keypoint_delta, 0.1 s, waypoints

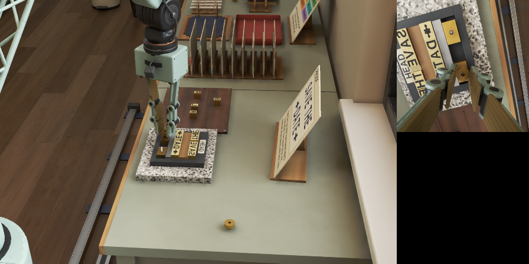R -112 856 1463, 0 100 0, -88 -1 47, 23. Base. Camera 923, -1 51 86, 100 2 0

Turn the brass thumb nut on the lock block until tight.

R501500500509500495491500504 B500500500
